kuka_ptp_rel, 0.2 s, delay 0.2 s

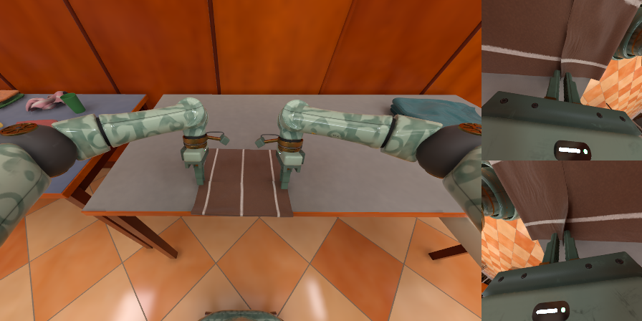R joints 99 28 -96 84 140 -112 3, 508 -138 785, -37 1 -93, 93 -1 -37, 12. L joints 98 25 -95 78 140 -115 2, 523 132 784, -37 0 -93, -93 0 37, 10. Torso joints 190. Base. Head 0 48. Camera 215 0 1220, 67 0 -74, 0 -100 0

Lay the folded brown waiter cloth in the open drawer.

R: PTP_REL {A1 0.27, A2 -0.21, A3 0.03, A4 -0.59, A5 0.44, A6 -0.41, A7 -0.14}
R: GRIP(22.0)
L: PTP_REL {A1 0.27, A2 -0.28, A3 0.02, A4 -0.73, A5 0.43, A6 -0.42, A7 -0.19}
L: GRIP(22.0)
